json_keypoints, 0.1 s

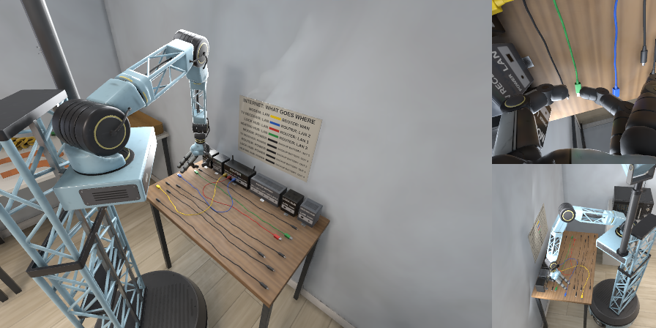R 348 568 66, -7 -2 -100, -95 -29 7, 18, tips 0 -22 158, 30 125 157, 0 20 160, -30 125 156. Base. Camera 323 -640 881, 22 81 -55, 97 -23 5
{"arm": {"points": [355.9, 570.4, 185.7, 365.9, 573.2, 64.7, 329.4, 561.9, 67.5], "thumb": [0.0, -22.0, 157.9], "index": [30.3, 124.8, 156.9], "middle": [0.0, 19.6, 160.0], "ring": [-30.3, 125.1, 156.4]}, "base": [0.0, 0.0, 0.000]}

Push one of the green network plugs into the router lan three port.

{"arm": {"points": [331.8, 592.0, 184.8, 344.2, 596.3, 63.9, 308.8, 580.6, 66.0], "thumb": [0.0, -22.3, 158.2], "index": [30.3, 124.4, 157.2], "middle": [0.0, 19.8, 159.9], "ring": [-30.3, 124.4, 156.7]}}
